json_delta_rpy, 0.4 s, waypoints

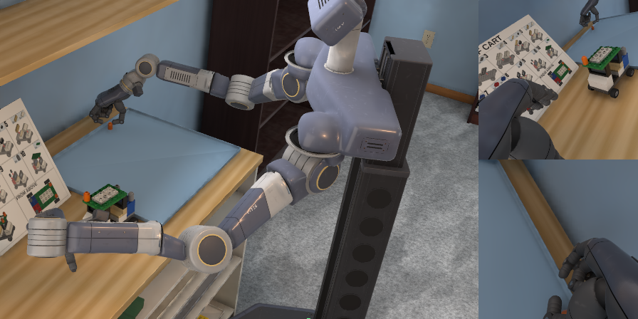R 655 -386 51, 2 0 -100, 98 18 2, 14, tips 17 27 106, 18 67 108, 6 43 74, -10 40 66, -22 39 60. L 583 336 170, -11 -33 -94, -50 83 -24, 96, tips 15 12 123, 21 -106 124, 4 -106 125, -13 -107 122, -28 -104 102. Base. Camera 258 1388 1098, -1 -85 -53, -99 -5 11

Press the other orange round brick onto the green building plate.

{"right": {"position": {"x": 7.7, "y": -64.4, "z": -13.6}, "rotation": {"roll": 0.3, "pitch": -0.1, "yaw": 4.5}, "thumb": {"thumb_x": 0.0, "thumb_y": 0.1, "thumb_z": 0.0}, "index": {"index_x": -0.6, "index_y": 0.7, "index_z": -0.1}, "middle": {"middle_x": 0.5, "middle_y": 0.0, "middle_z": 0.3}, "ring": {"ring_x": 0.0, "ring_y": -0.2, "ring_z": -0.2}, "little": {"little_x": 0.4, "little_y": -0.1, "little_z": -0.7}}, "left": {"position": {"x": 0.0, "y": 0.0, "z": -0.1}}}
